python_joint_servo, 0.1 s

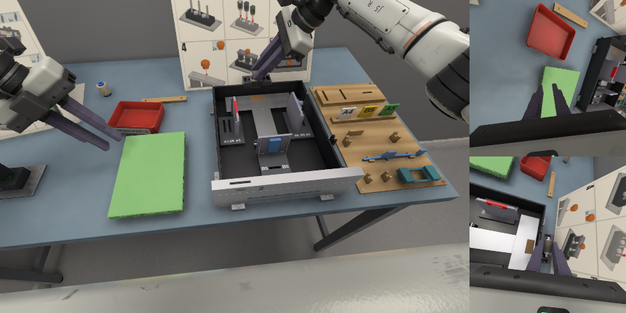R joints 81 24 -71 48 -82 74 -75, 672 -127 79, 19 50 -84, 97 2 22, 22. L joints 68 62 -60 102 -78 86 58, 454 241 84, 1 -43 -90, 35 -84 40, 24. Torso joints 343. Base. Head -6 56. Camera 141 -7 444, 56 -5 -83, -10 -100 0
right.servo_j([1.415, 0.415, -1.233, 0.830, -1.436, 1.298, -1.309])
right.gripper.move(0.022)
left.servo_j([1.184, 1.087, -1.053, 1.775, -1.364, 1.500, 1.013])
left.gripper.move(0.024)
torso.move(0.343)
base.move(0.000, 0.000, 0.000)
head.move(-0.098, 0.978)

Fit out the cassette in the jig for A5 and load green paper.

right.servo_j([1.408, 0.416, -1.233, 0.829, -1.437, 1.292, -1.314])
right.gripper.move(0.000)
